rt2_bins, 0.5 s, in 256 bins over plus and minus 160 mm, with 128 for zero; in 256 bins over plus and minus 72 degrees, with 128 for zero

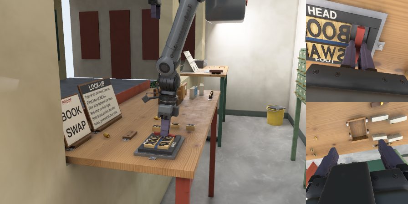R 446 -294 550, 0 0 -100, 0 -100 0, 94. L 191 468 40, 8 0 -100, 1 -100 0, 13. Base. Camera -73 1505 395, 28 -94 -21, -96 -29 -1

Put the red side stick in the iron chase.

0 128 128 128 128 128 128 0 130 127 120 128 137 128 255 128 128 128
